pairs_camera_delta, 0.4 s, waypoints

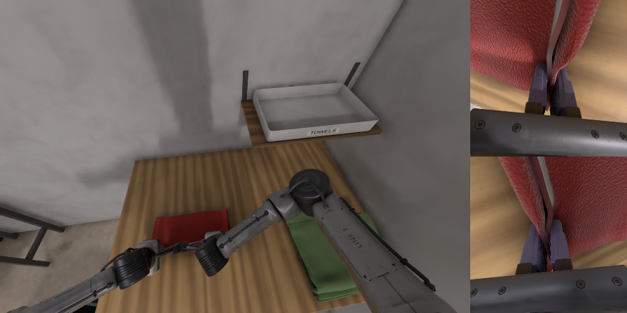R -73 325 638, -5 27 96, -11 -96 27, 9. L -283 346 622, -3 27 96, 10 96 -27, 9. Base. Camera 724, 0 -61 -80

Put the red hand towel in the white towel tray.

R: position x=+1 y=-4 z=-2 rotation rx=-0.3 ry=+0.1 rz=+0.0 grip=-5 | L: position x=-2 y=-2 z=-2 rotation rx=-0.4 ry=-0.2 rz=+0.1 grip=-5 | base forward=+0 left=+0 turn_left=+0.0
